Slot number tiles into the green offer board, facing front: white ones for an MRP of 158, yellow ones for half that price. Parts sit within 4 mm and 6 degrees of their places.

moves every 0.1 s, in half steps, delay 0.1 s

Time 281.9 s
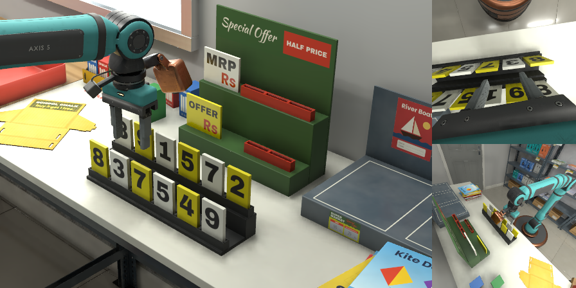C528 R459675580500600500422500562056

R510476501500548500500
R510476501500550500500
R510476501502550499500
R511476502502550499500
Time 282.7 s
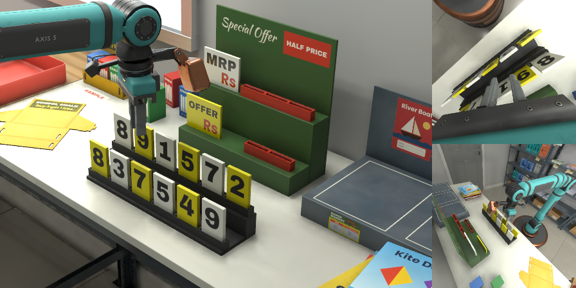C528 R463669581500600500464500593026

R511478502500548500500
R514480503500548500500
R514480503499548498500
R514480503499550498500
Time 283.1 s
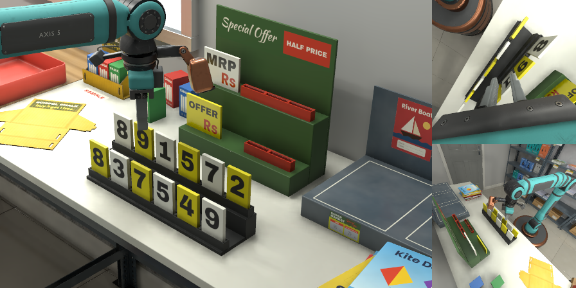C528 R465666581500600501493499600026

R514480503500550500500
R516482502500550500500
R518484502500550500500
R518488502500550500500
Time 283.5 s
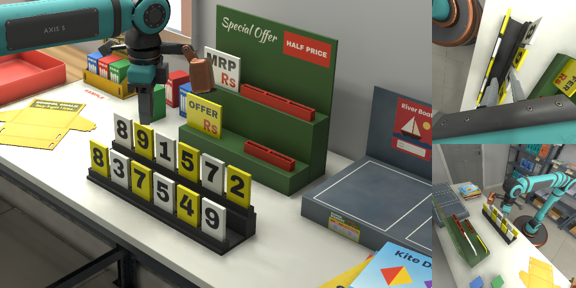C528 R467663582500600500517500599026

R519490504500550500500
R519492504500550500500
R519496504500548500500
R519500504500548500500
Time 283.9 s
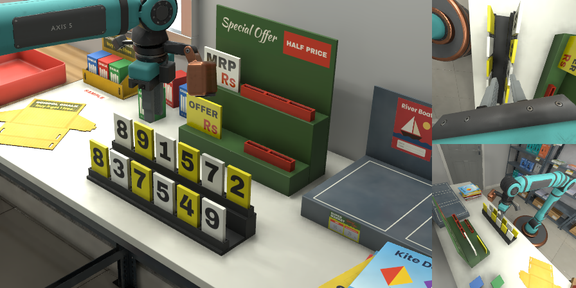C528 R471662582500600500543500590026

R519504504500546500500
R519510504500542500500
R519524504500532500500
R517538503
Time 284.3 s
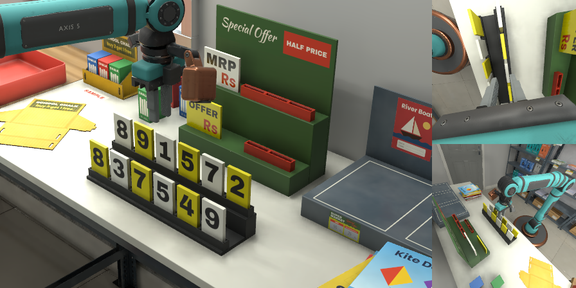C528 R474663583500600500563500577026

R511540502
R506530501
R500516500
hold
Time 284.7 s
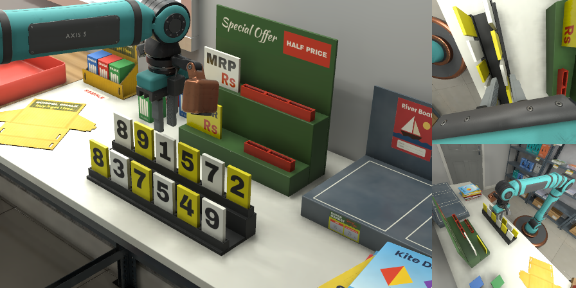C528 R476669583500600500568500574026

hold
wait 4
R496494498
hold
hold
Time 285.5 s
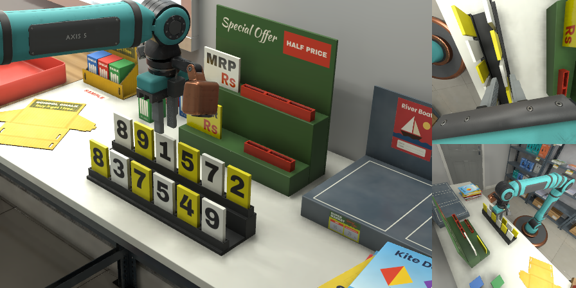C528 R476670583500600500567500574026

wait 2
R497510499
R499522498
R499534498
R498536497
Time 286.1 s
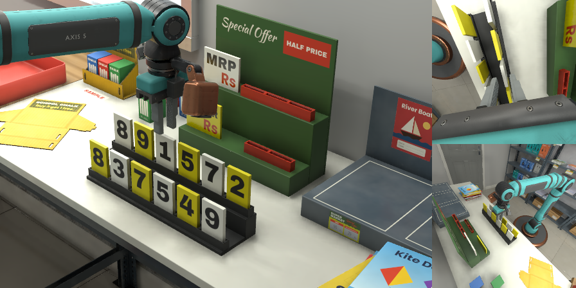C528 R476671583500600500567500574026

R496526498
hold
R497502499
R497498499500500500481
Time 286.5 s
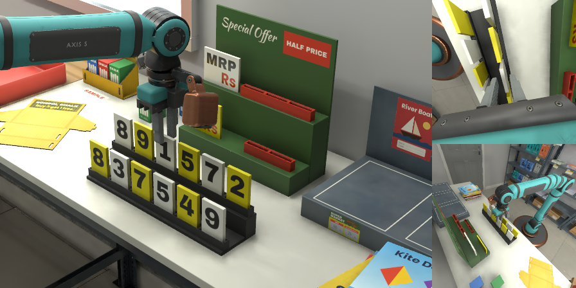C528 R476675583500600500567500574026

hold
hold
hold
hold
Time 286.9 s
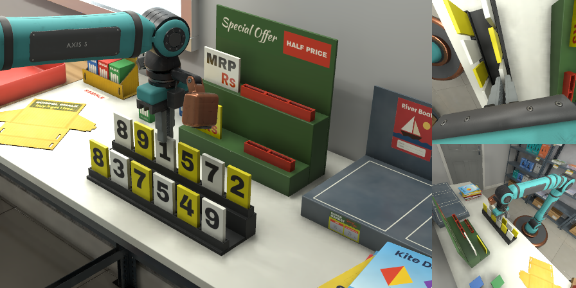C528 R476676583500600500567500574008

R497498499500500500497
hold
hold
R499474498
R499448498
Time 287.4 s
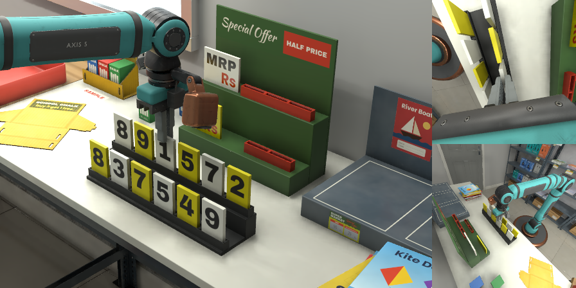C528 R476676583500600500567500574007

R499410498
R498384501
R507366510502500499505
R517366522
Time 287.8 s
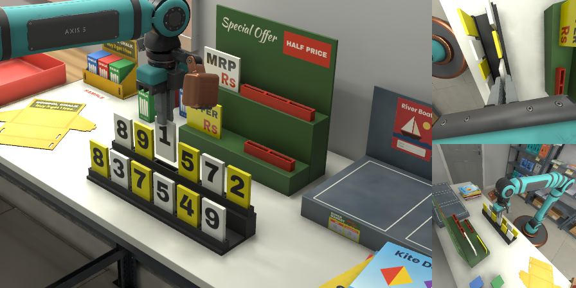C528 R476660583500600500567500574004

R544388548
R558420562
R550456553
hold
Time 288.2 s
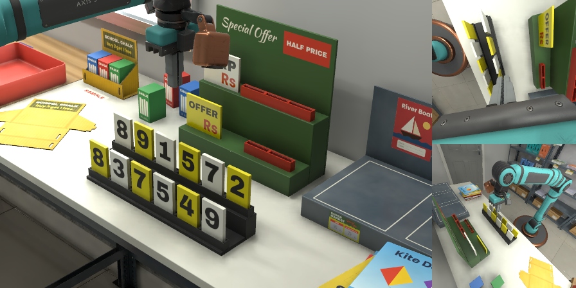C528 R483646590500600501568499574003

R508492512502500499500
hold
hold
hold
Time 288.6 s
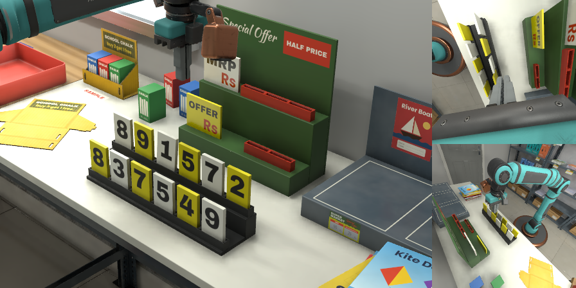C528 R485645592501600501568499574003

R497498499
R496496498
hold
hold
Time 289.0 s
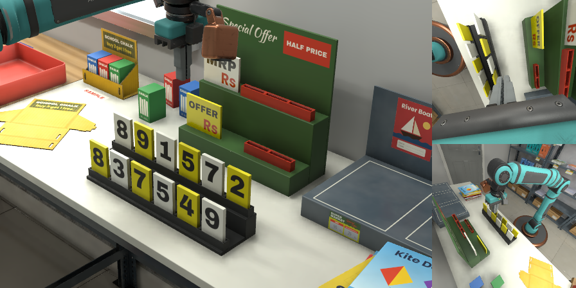C528 R485645592501600501568499574003

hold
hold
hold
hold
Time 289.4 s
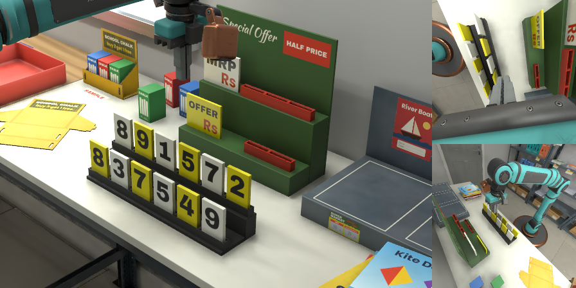C528 R485645592501600501568499574003

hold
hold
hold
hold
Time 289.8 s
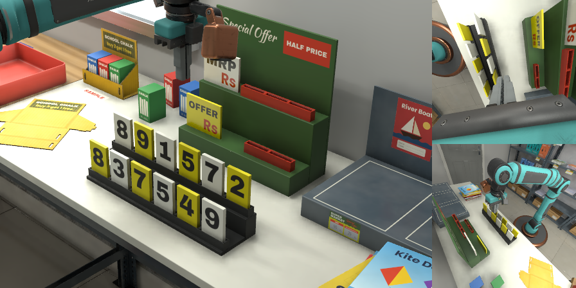C528 R485645592501600501568499574003

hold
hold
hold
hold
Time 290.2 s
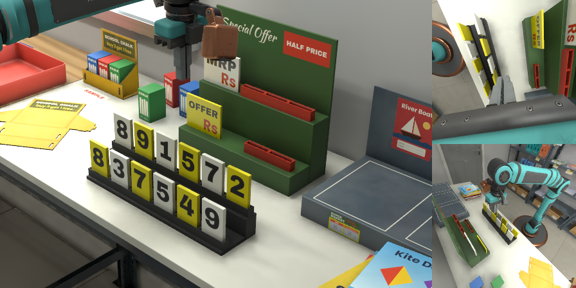C528 R485645592501600501568499574003

R488514489500500500523
R476532478
R464558464498500501500
R457574457
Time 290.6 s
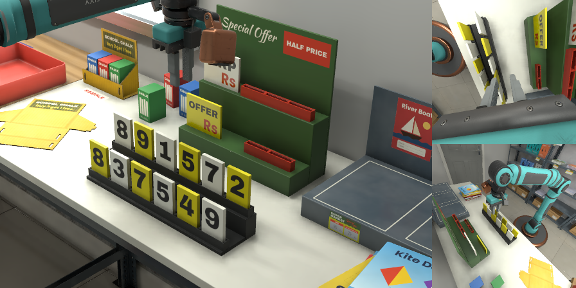C528 R483647591500600501568499574026

R458590458
R464594464
R473588475
R482574483
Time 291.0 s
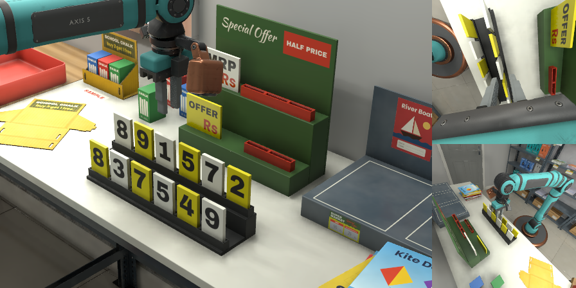C528 R477663584500600501568499574026

R490550492
R495528496
hold
hold
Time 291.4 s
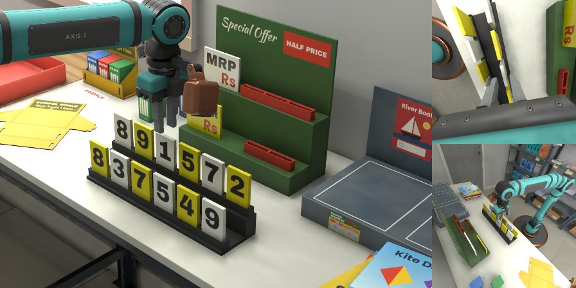C528 R476670583500600501568500574026

hold
hold
hold
hold
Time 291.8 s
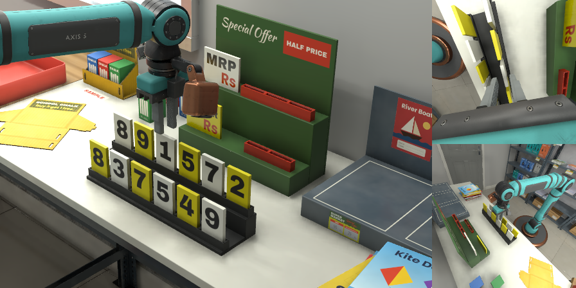C528 R476670583500600501568500574026

hold
hold
hold
R497508499
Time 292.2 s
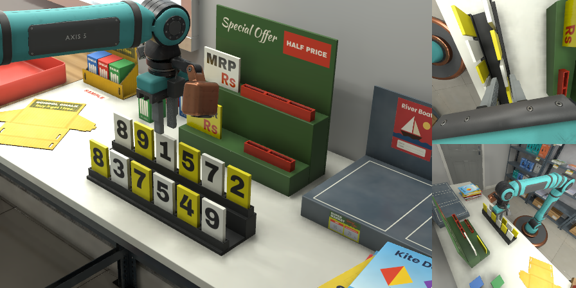C528 R476670583500600501568500574026

R497520499
R499530498
R499532498
R499524498
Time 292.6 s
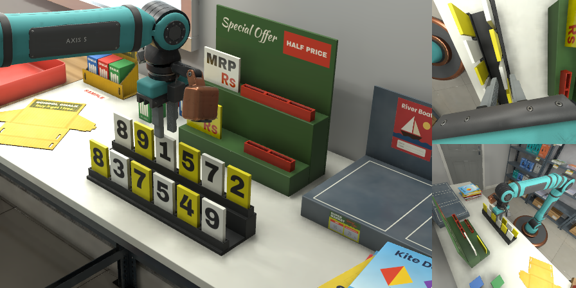C528 R476673583500600501568500574026

hold
hold
R497498499498500501474
hold
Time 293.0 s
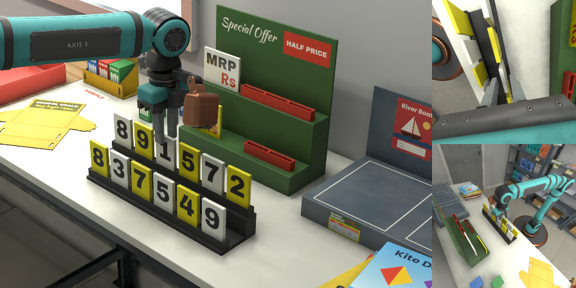C528 R476675583500600501568500574026

hold
hold
R497498499
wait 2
R497476499
R497448499
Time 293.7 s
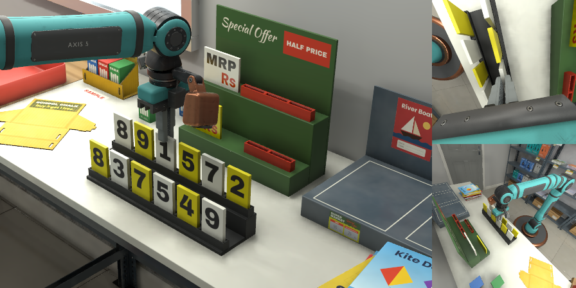C528 R476675583499600500568500574007

R497410499
R500382500
R507366510502500499500
R519366521
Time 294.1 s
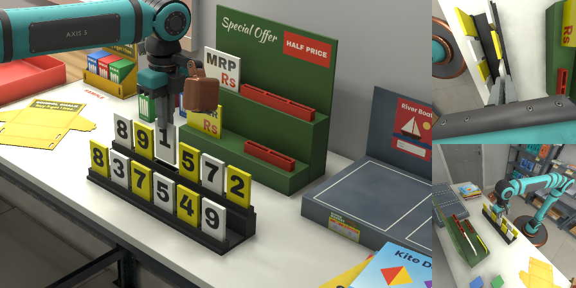C528 R476665583500600500568500574007

R544388548502500499500
R568416570502500499500
R589442587
R604458594502500499500
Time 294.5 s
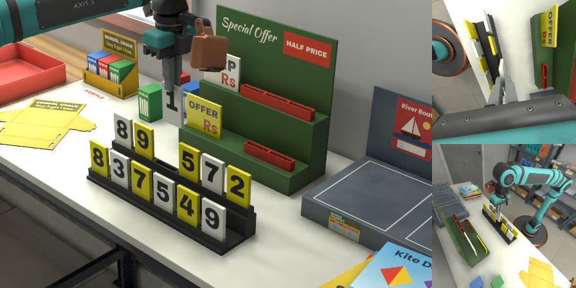C528 R482647589500600501568499574007

R608464594503500498500
R613468593
R613470593
R611474594502500496500
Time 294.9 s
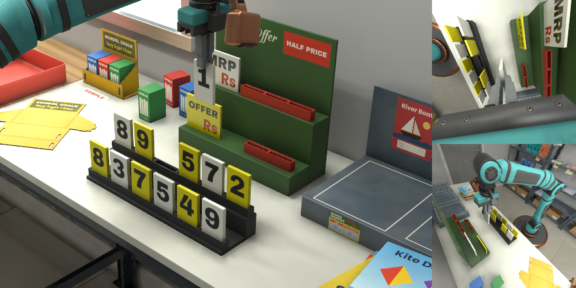C528 R498640603501600501568498574007

R607482599
R600492599
R580514584
R558532562
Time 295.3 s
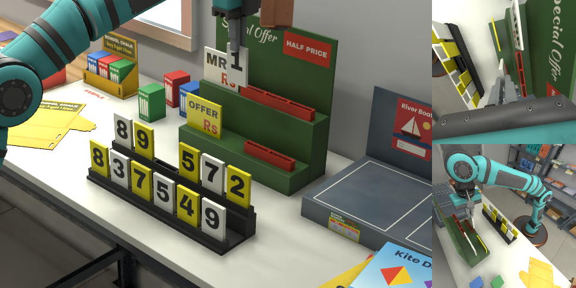C528 R515637617502600502568497574007

R531534535
R513522516
hold
hold
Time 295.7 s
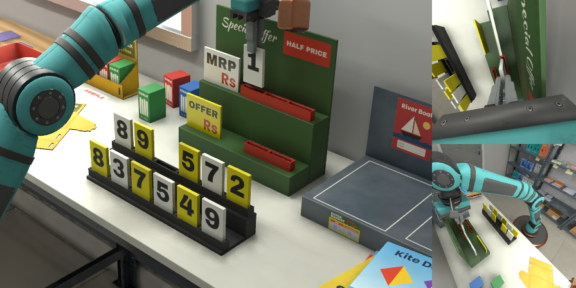C528 R523642625502600502568497574007

R498500501
hold
hold
hold
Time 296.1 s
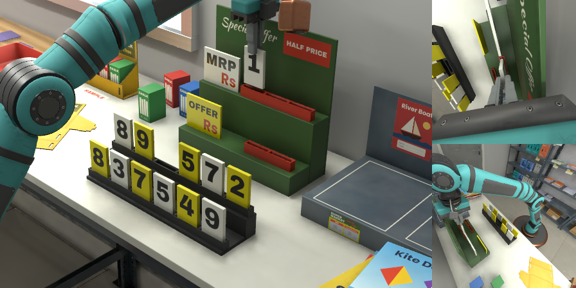C528 R524642625502600502568497574007

R497500499
R497504499502500499500
R497508499
R497510499
R497510499
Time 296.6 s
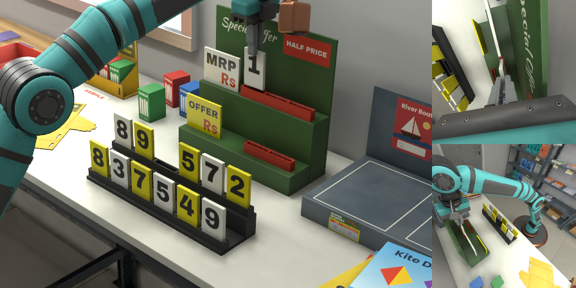C528 R524644625503600503568496574007

R497510499
R497512499502500499500
R497512499505500497500
R497514499509500492500
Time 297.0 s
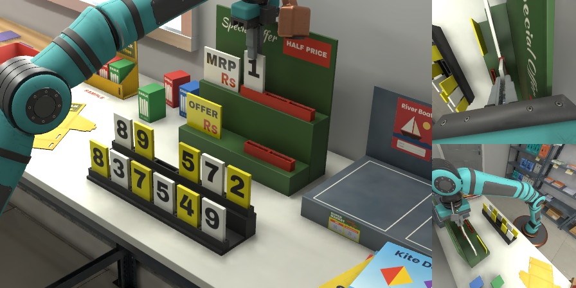C528 R524646625503600503568496574007

R497512499512500489500
R497512499512500489500
R497512499509500492500
R498512501
